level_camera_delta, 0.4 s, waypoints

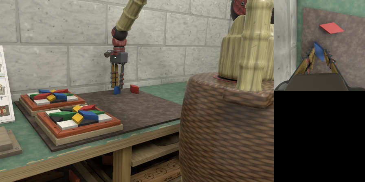R -93 267 1250, -1 100 -1, 74 0 -67, 34. Base. Camera 1186, 1 23 97, 100 -5 0

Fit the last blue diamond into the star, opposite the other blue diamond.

R499450495500498500491 B500500500
